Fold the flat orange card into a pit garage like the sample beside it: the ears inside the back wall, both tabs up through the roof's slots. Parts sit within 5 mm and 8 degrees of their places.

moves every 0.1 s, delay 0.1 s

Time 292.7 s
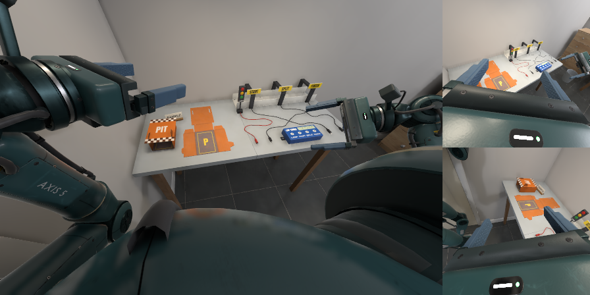C549 R566570332411540523504458590110e617583253 L474528316543528586587511453110e439587273

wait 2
B500498502
B500495503
B501492505
B501489506
B501487508
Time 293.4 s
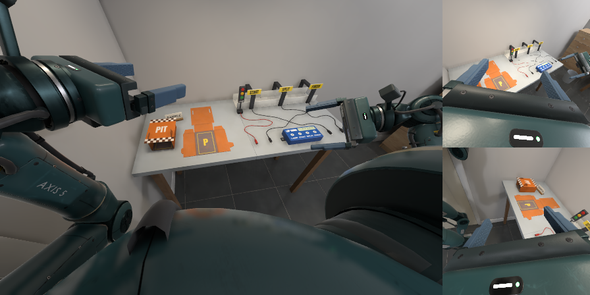C549 R566570332411540523504458590110e616583252 L474528316543528586587511453110e438587273

B501485510
B501483512
B502480513
B502478514
B502475515
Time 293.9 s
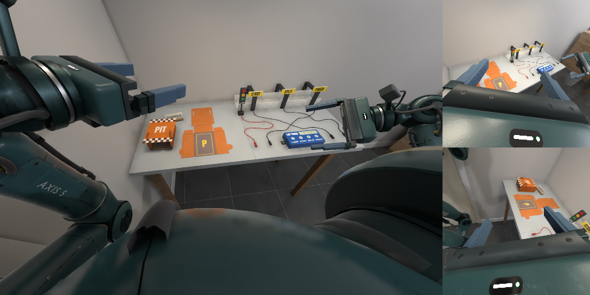C549 R566570332411540523504458590110e616583252 L474528316543528586587511453110e438587273

B502474517
B502472518
B503470519
B503469520
B503467521
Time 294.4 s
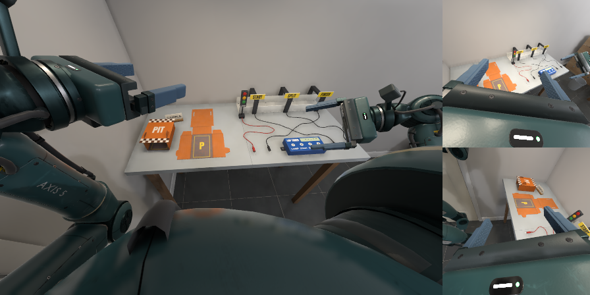C549 R566570332411540523504458590110e616583251 L474528316543528586587511453110e438587273

B503465522
B503464523
B503463524
B504462525
B504461525
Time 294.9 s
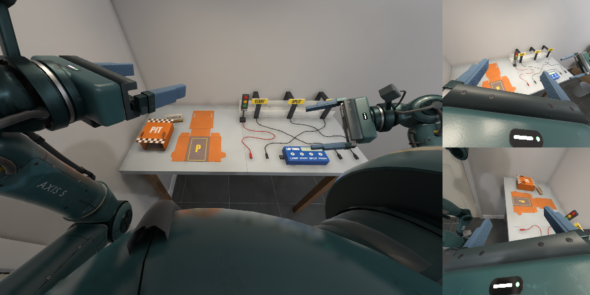C549 R566570332411540523504458590110e617583253 L474528316543528586587511453110e439587273

B504461525
B503460526
B503460526
B504460526
B504459526
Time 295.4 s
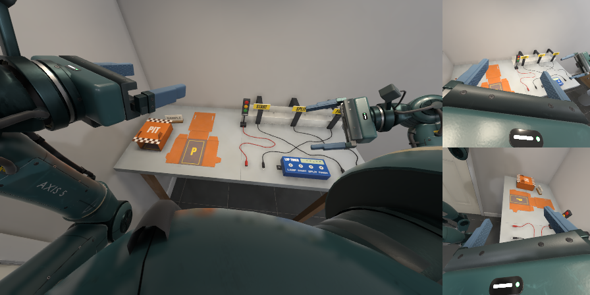C549 R566570332411540523504458590110e617583253 L474528316543528586587511453110e439587273

B504459526
B504459526
B504460526
B504461526
B503461525
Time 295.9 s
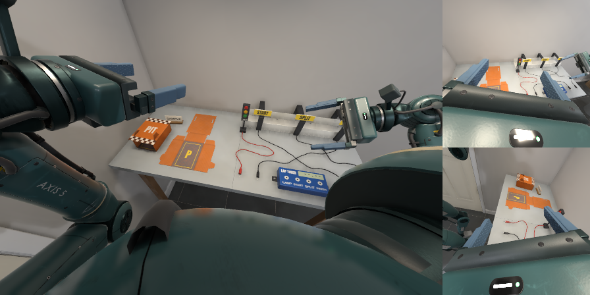C549 R566570332411540523504458590110e617583253 L474528316543528586587511453110e439587273

B503462524
B503463524
B503465523
B503466522
B503467521
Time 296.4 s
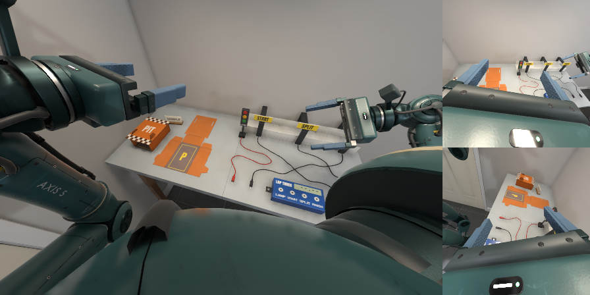C549 R566570332411540523504458590110e615583251 L474528316543528586587511453110e437587273

B503469520
B503470519
B502472517
B502475516
B502477515
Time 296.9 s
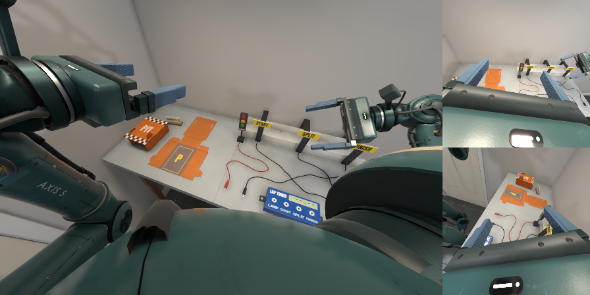C549 R566570332411540523504458590110e616583252 L474528316543528586587511453110e438587273

B502479514
B502481512
B501483511
B501485509
B501488508
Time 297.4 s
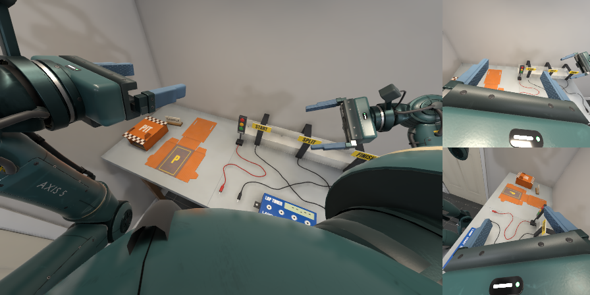C549 R566570332411540523504458590110e616583252 L474528316543528586587511453110e438587273

B501491506
B500493505
B500495503
hold
hold
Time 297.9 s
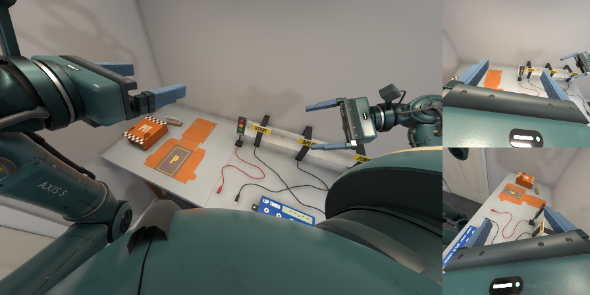C549 R566570332411540523504458590110e617583253 L474528316543528586587511453110e438587273

hold
hold
hold
R484503507495499505495 L501515508498500493494e493518481
R467505514490498509490 L503531515497501485487e495535461
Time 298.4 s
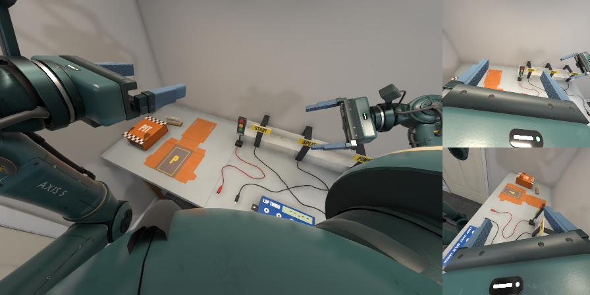C549 R565570332411539523505458591110e617583253 L474528316544527586587510452110e439587273

R457506517488497510500 L502541517497501482500
R456505516487497508494 L500543514498500482487
R456505515487497506500 L498544510499498482500
R455505515488497504494 L495547506500497482485
R454506514488498501500 L489547500502496482500
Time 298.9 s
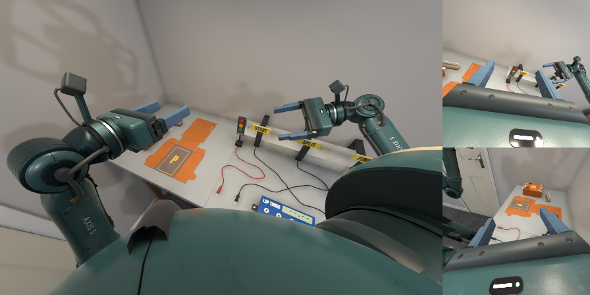C549 R542573340405529509503481598090e617581266 L475550324550515585586479453083e442606246

R455506513488498499494e492494537 L484545495503495483480
R455506511489498498500e487497537 L479542490503494483500
R455507511489498496494e483499538 L474538487502495483482
R455508510490499493500e479500538 L470533487499496483500
R454509510490500492493 L470528488496497483488e492494464
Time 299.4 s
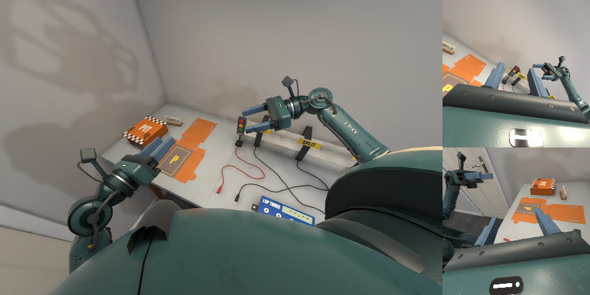C549 R518577346406534497498502600076e612578285 L464572320545497589578453459047e445612209

R454510510491501490500 L472524488494498483500e494493472
R456512509492502489493 L476521488493499483495e493494478
R456513508493503487500 L478520489492500483500
R456515508494504486492 L480520490492501483500
R457515509496505485500 L481518489491501484500
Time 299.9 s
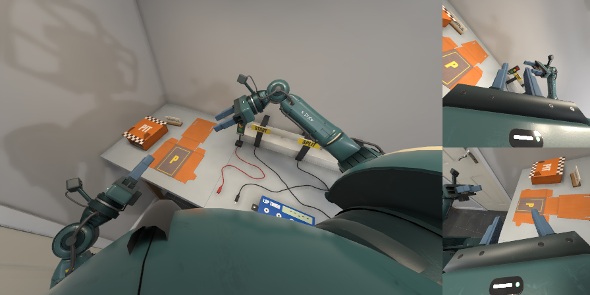C549 R494583350415552493502516599058e596579304 L451584313542495591560427468033e441609194

R459516508497506485493 L482517489491501484500
R461517508498508485500 L484516488491501484500
R463518508499508486494 L485516488491501485500
R465518508501509486500 L486516488491501485500
R466519508502509486500e459497511 L486515488491500484500
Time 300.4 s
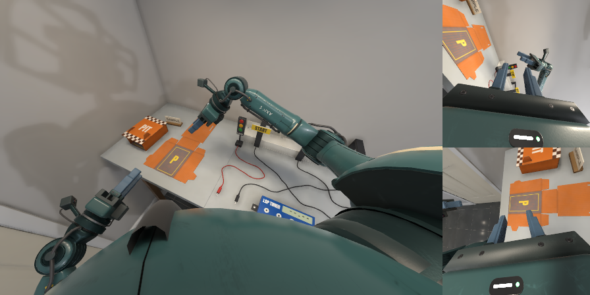C549 R474591354430571499517518597041e574576318 L443593308542497591537409480033e439606187

R467520508503510487500 L486514486491500484500
R470520509504510488500 L487514486492501484500
R475518511505510490500 L488513487492501485500
R480515511505509492500 L490510488493500487500
R487511508504507495500 L493507491495500491500
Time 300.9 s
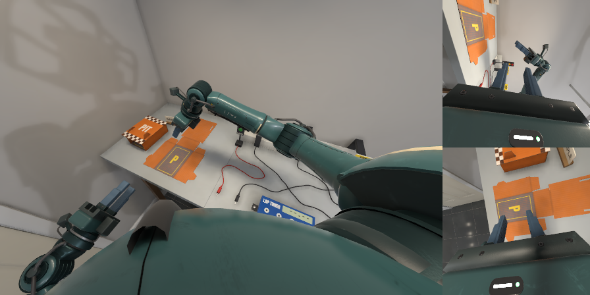C549 R457601358449585515536506593041e553573322 L436600301543499590509401495033e438604181

R493506504502504497500 L497504495498500495500
R498503502501502499500 L499502499499500498500
hold
R500500500
hold
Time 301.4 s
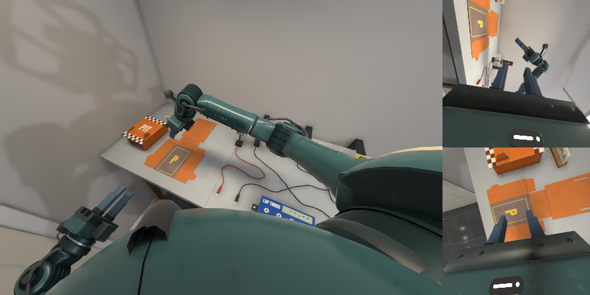C549 R453604361455587521543500590041e548572322 L434602298543500590500400500033e438603179

R500503500 L499503500
R500522500501499500500 L496517502
R499544500 L493533505
R499556499501499500500 L491541507
R499555499 L490541507e505509520
R500553499501499500500 L491541507e503508521
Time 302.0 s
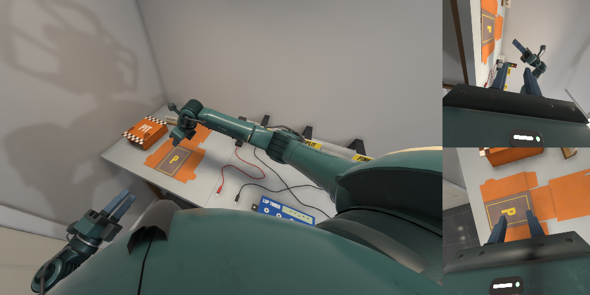C549 R453619361454586522542499591041e548578318 L431614300543500590500400500033e439605183

R500550500501498500500 L492539506e501507520
R500541500 L494524504499501501500e499504513
R501529499 L498508501e499502505
R500514499 L500501500
R501506499
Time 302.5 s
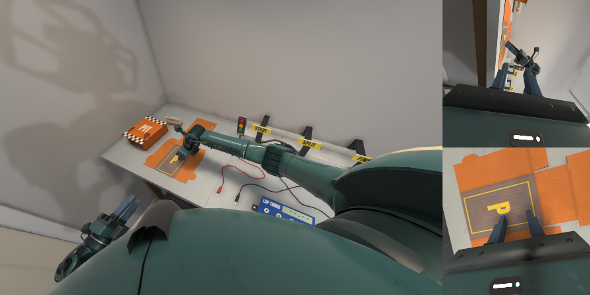C549 R453643360453586522540498592041e545585313 L427629303544500590501400500033e440608191

hold
hold
R498506489
R495505478
R492506467
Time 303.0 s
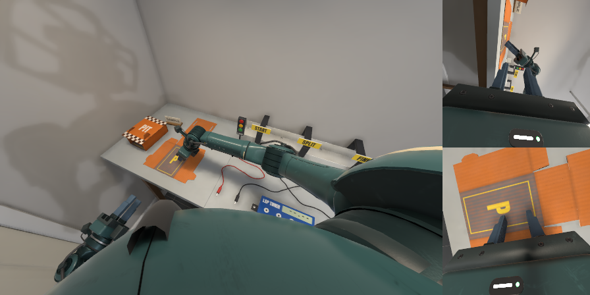C549 R452642360453585523540498592040e545585313 L427629303544500590501400500033e440608191

R492506463
R491506460
R491506461
R491506463500500498500
R492507466
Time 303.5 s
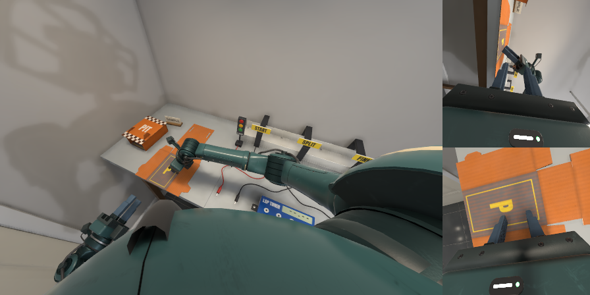C549 R448642342452585522540498592040e547590309 L427629303544500590501400500033e440608191

R494507475
R498507485e497507492
R500507492
hold
hold
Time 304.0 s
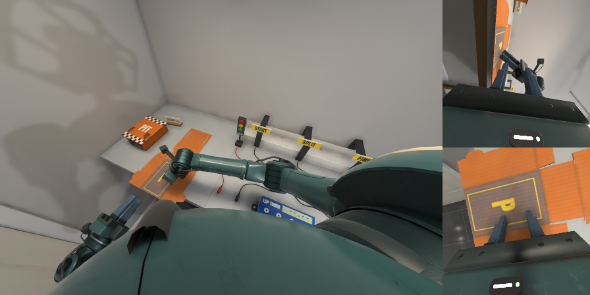C549 R445642332453585523540498591040e546593305 L427629303544500590501400500033e440608191

hold
R501492500497500499508 L501521509
R501478504495500499515 L504539518
R500466511496500499500 L508535525501501499500
R500467510496500499500 L512520527
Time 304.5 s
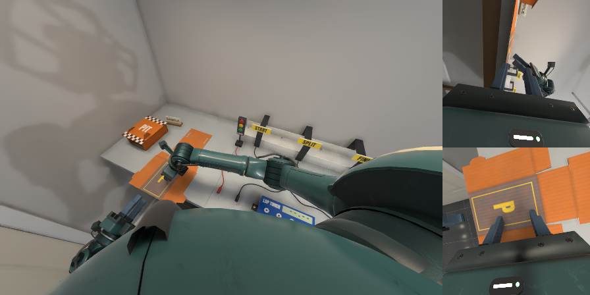C549 R446636333453586519541501591055e546592306 L428639308544500590500400500033e440610197

R500479506 L513510529
R500492501 L513505527
L508502517
hold
hold
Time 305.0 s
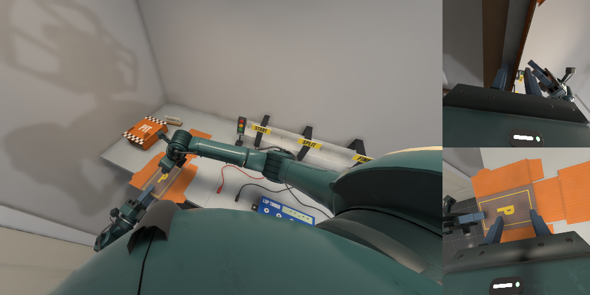C549 R446629335454587517541504591055e545588310 L434643320545499590500400499033e441612210

L500499500500500500467
hold
L500500500
hold
hold
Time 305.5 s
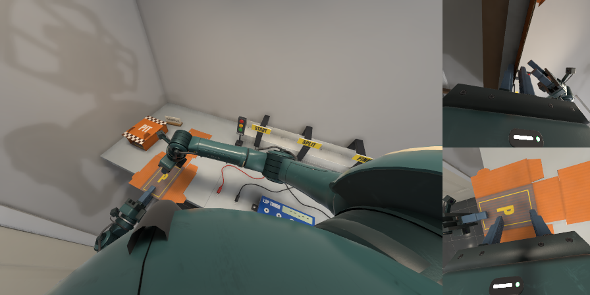C549 R446629335454587517541504591055e545588310 L434643320545499590500400499009e441612210

hold
hold
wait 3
R495479502499496495503 L502484500503500499500
R489458504498493489507 L503468499505499498500
R485446504498491487500 L504461498507500497500
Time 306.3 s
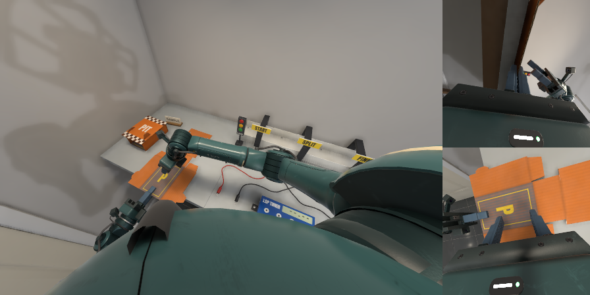C549 R445627336456589516539503592056e543586311 L434640320544498590500400498001e441612209

R486449503498491486503 L504461498507500496500e509499493
R486449504498492486500 L504460499507500496500
R488451503498492486500 L506461498508500498500
R499462498499491491500 L511470496509499504500
R510474495500490497500 L518480494510498511500
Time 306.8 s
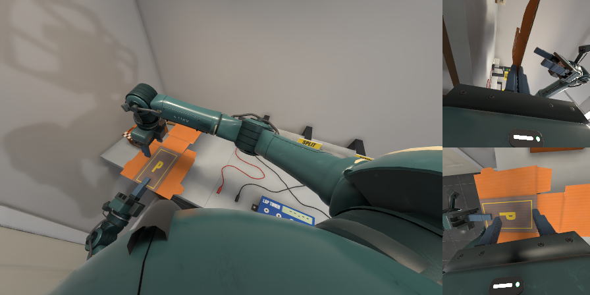C549 R438600338479597508524497597065e522563318 L437620319544484589494401485001e445612205

R518481494501489500500e515501507 L522485493510498514500
R519481493502489501500 L522486492510498515500
R519481492503489500500 L522487492511498515500
R518480492503490500500e518492510 L522487492511498516500
R518479492503490500500e520483513 L522487492510498516500
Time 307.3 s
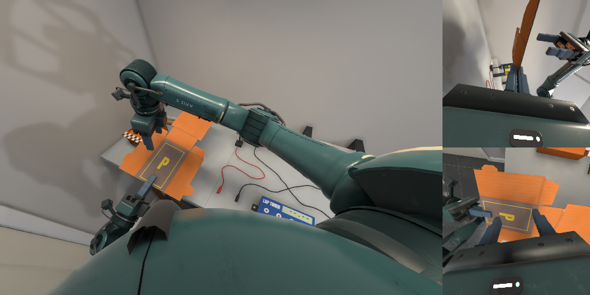C549 R446588335480598507505494600065e528561322 L447610315545479587518407468001e454611200

R519478492504490499500e522475515 L522487492510498516500e510497491
R520476490505490498500e522470514 L522487492511498515500e504497489
R521475489505491498500e522468512 L522487492510499515500e504497489
R520476490504492498500e520470509 L520488493509498514500e502497490
R518479491504493498500e517473506 L518490494509498512500e498497490
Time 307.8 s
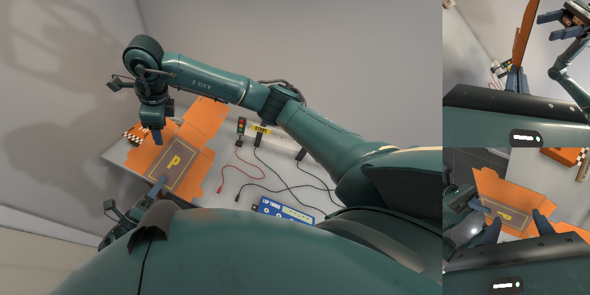C549 R457575330480597511486486598065e539547329 L459603311548476584545424453001e459609195

R512485493503495499500e512479504 L513493496506499509500e498498493
R507491496502497499500e507486502 L507496497503500505500
Re504493501 L502498499
hold
R500500500
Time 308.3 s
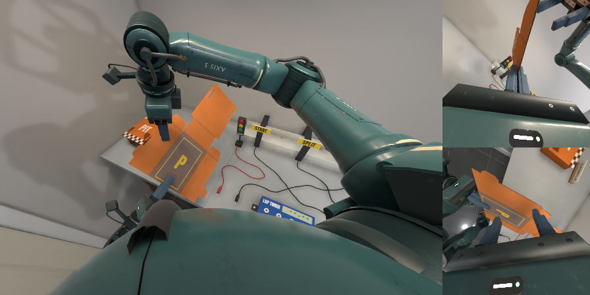C549 R463569327482597515478481596065e545537331 L465600309550475583555436447001e459608191

hold
R497499502
R480497511
R463497521499500500500
R457509525
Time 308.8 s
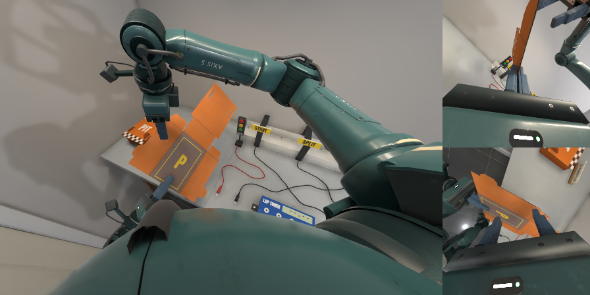C549 R459568329482597514479482596065e541536331 L464599309550475583555436447001e458608191

R461524523
R472539518
R484543509
R503523491
R521496474
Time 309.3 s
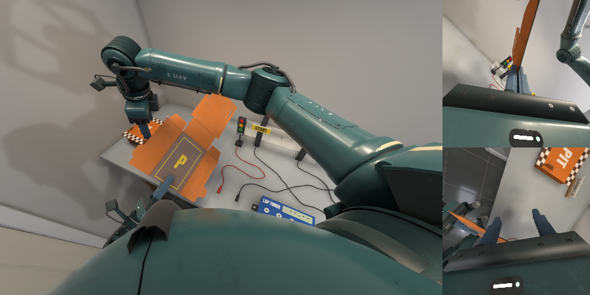C549 R443581339482597514478483596065e527540326 L465599309550475583555435447001e459608191

R530485465501500501500
R531489462502501501500
R529502464505501501500e521509504
R527515468507501501500e520512503 L500500501500500500500
R524526476507500502500e518515501
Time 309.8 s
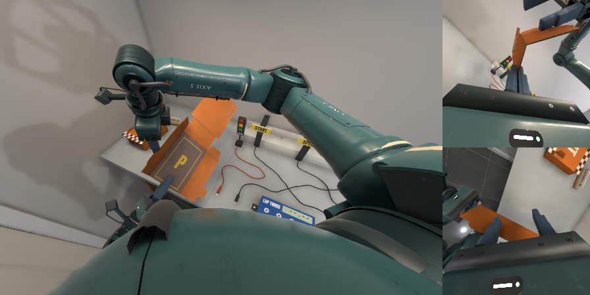C549 R456579322480596518480478595065e539542330 L465600309550474583555436447001e459608192

R520531487507500502500
R515522498506500501500
R511507505505501501500
R510486509505501501500
R511468511506500501500
